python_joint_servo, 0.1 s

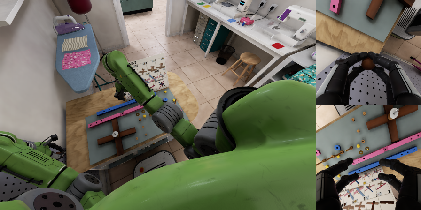R joints -22 -1 89 28 112 157 68, 503 -23 260, 0 0 -100, 39 92 0, 58, tips 18 -43 144, 18 31 132, -18 30 132, -18 -31 132. L joints 38 -33 85 66 105 165 90, 357 414 193, 0 0 -100, -92 -39 0, 0, tips 19 5 146, 18 -8 145, -18 -13 147, -18 12 146. Torso joints 672. Base. Camera 94 -27 793, 47 -21 -86, -42 -91 0
right.servo_j([-0.392, -0.022, 1.558, 0.494, 1.955, 2.738, 1.182])
right.gripper.move(0.058)
right.move_thumb(0.018, -0.043, 0.144)
right.move_index(0.018, 0.031, 0.132)
right.move_middle(-0.018, 0.030, 0.132)
right.move_ring(-0.018, -0.031, 0.132)
left.servo_j([0.664, -0.574, 1.488, 1.152, 1.829, 2.880, 1.567])
left.gripper.move(0.000)
left.move_thumb(0.019, 0.005, 0.146)
left.move_index(0.018, -0.008, 0.145)
left.move_middle(-0.018, -0.013, 0.147)
left.move_ring(-0.018, 0.012, 0.146)
torso.move(0.672)
base.move(0.000, 0.000, 0.000)

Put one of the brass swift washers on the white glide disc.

right.servo_j([-0.377, -0.040, 1.486, 0.546, 2.062, 2.623, 1.026])
right.gripper.move(0.041)
right.move_thumb(0.018, -0.034, 0.132)
right.move_index(0.018, 0.022, 0.130)
right.move_middle(-0.018, 0.023, 0.131)
right.move_ring(-0.018, -0.022, 0.130)
left.servo_j([0.665, -0.576, 1.491, 1.151, 1.829, 2.880, 1.566])
left.move_thumb(0.018, 0.001, 0.144)
left.move_index(0.018, -0.003, 0.143)
left.move_middle(-0.018, -0.003, 0.143)
left.move_ring(-0.018, 0.003, 0.143)
